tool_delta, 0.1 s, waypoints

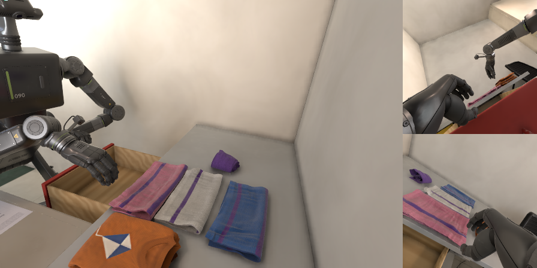R -254 411 558, 36 93 3, 89 -34 -29, 40, tips 15 20 124, 21 74 125, 4 75 125, -13 75 122, -27 77 109. L -489 497 858, 70 38 -60, -30 92 23, 28, tips 15 -26 124, 21 -68 125, 4 -68 125, -12 -68 122, -27 -71 109. Base. Camera 1304, 4 40 92, 100 -9 0

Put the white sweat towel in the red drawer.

R499500501499500500500t500501500i500500500m500500500r500499500l499499500 L491470521491500497501t500501501i500500500m500500500r500499500l500500500 B500500500
